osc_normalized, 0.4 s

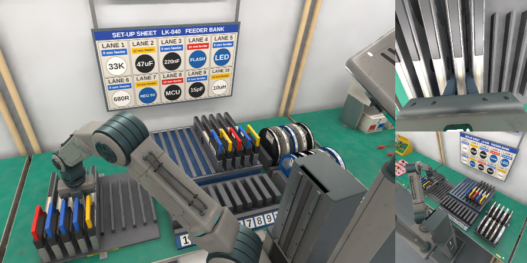R 428 -436 38, 0 -1 -100, -100 6 0, 22. Base. Camera 283 298 827, -30 -76 -58, -94 35 3

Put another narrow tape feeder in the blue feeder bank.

[0.002, -0.001, 0.572, 0.000, 0.000, 0.000, 1.00, 0.000, 0.000, 0.000]
